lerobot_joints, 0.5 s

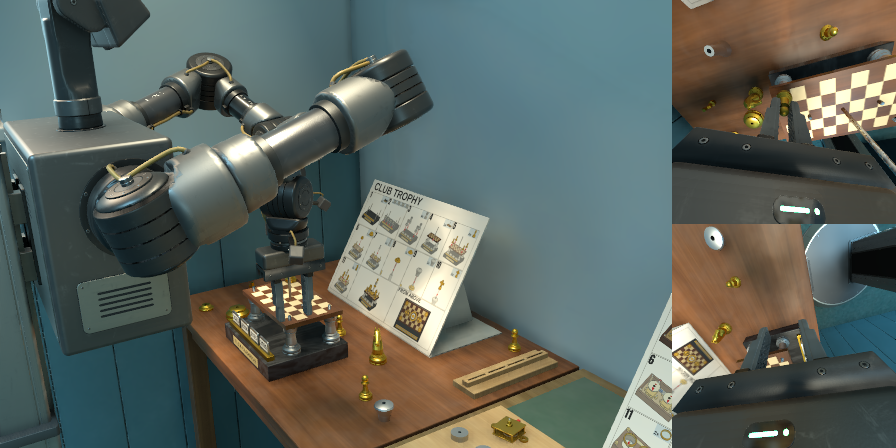R joints 109 1 -109 128 -64 5 129, 350 -39 171, 0 0 -100, -100 7 0, 40. L joints 109 31 -124 116 -62 5 -36, 472 237 142, 0 0 -100, -46 -89 0, 13. Torso joints 735. Base. Camera -112 -1057 674, 46 84 -30, 87 -49 -4
{"right_j1.pos": 109.5, "right_j2.pos": 0.7, "right_j3.pos": -108.8, "right_j4.pos": 127.6, "right_j5.pos": -64.0, "right_j6.pos": 4.6, "right_j7.pos": 128.6, "right_grip.pos": 37, "left_j1.pos": 109.1, "left_j2.pos": 30.7, "left_j3.pos": -123.9, "left_j4.pos": 115.8, "left_j5.pos": -61.8, "left_j6.pos": 5.1, "left_j7.pos": -36.0, "left_grip.pos": 12, "t1.pos": 734.5, "forward.pos": 0.0, "left.pos": 0.0, "turn_left.pos": 0.0}

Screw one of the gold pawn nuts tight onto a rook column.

{"right_j1.pos": 109.5, "right_j2.pos": 0.9, "right_j3.pos": -108.8, "right_j4.pos": 127.7, "right_j5.pos": -64.0, "right_j6.pos": 4.6, "right_j7.pos": 128.6, "right_grip.pos": 37, "left_j1.pos": 110.0, "left_j2.pos": 30.0, "left_j3.pos": -125.3, "left_j4.pos": 115.9, "left_j5.pos": -60.5, "left_j6.pos": 5.1, "left_j7.pos": -99.9, "left_grip.pos": 0, "t1.pos": 734.3, "forward.pos": 0.0, "left.pos": 0.0, "turn_left.pos": 0.0}
